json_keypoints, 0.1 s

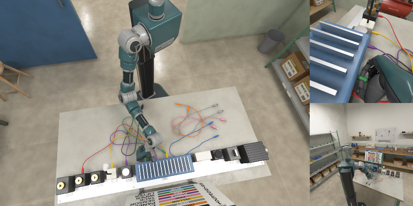R 538 -417 36, 43 -2 -90, -45 -87 -19, 0, tips 17 35 106, 19 57 108, 7 45 62, -11 43 56, -22 42 51. Base. Camera 617 -412 1142, -31 23 -92, 57 82 1
{"arm": {"points": [486.5, -413.9, 144.6, 542.6, -407.6, 38.3, 533.4, -425.4, 34.3], "thumb": [17.0, 35.5, 105.7], "index": [18.9, 57.0, 107.9], "middle": [6.6, 44.9, 62.4], "ring": [-10.5, 42.8, 55.9], "little": [-22.0, 41.7, 50.9]}, "base": [0.0, 0.0, 0.000]}

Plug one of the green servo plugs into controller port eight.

{"arm": {"points": [487.2, -412.6, 143.6, 543.2, -406.0, 37.2, 533.7, -424.5, 33.1], "thumb": [15.9, 34.5, 105.7], "index": [18.9, 58.0, 107.9], "middle": [6.6, 44.6, 62.9], "ring": [-10.8, 42.9, 55.5], "little": [-21.4, 41.3, 51.4]}, "base": [-0.1, 0.0, 0.000]}
